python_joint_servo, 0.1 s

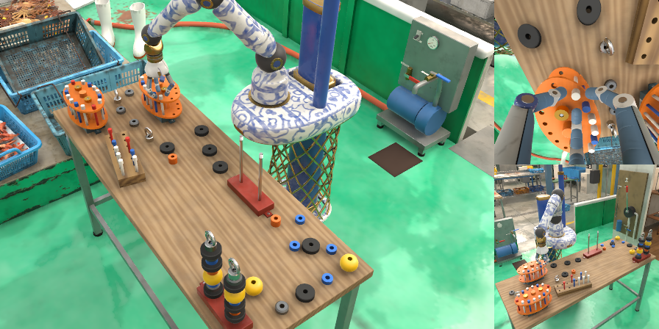R joints 13 34 -37 110 28 45 -22, 373 -295 163, -2 0 -100, 72 -70 -1, 35, tips 0 -26 147, 21 12 146, -23 13 147. Torso joints 578. Base. Camera 1097 1301 1326, -44 -60 -67, -82 58 1
arm.servo_j([0.234, 0.597, -0.651, 1.927, 0.482, 0.791, -0.385])
arm.gripper.move(0.035)
arm.move_thumb(0.000, -0.026, 0.147)
arm.move_index(0.021, 0.012, 0.146)
arm.move_middle(-0.023, 0.013, 0.147)
torso.move(0.578)
base.move(0.000, 0.000, 0.000)

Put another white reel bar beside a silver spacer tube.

arm.servo_j([0.154, 0.592, -0.670, 1.876, 0.475, 0.844, -0.244])
arm.gripper.move(0.003)
arm.move_thumb(0.000, -0.016, 0.142)
arm.move_index(0.011, 0.006, 0.142)
arm.move_middle(-0.011, 0.006, 0.142)
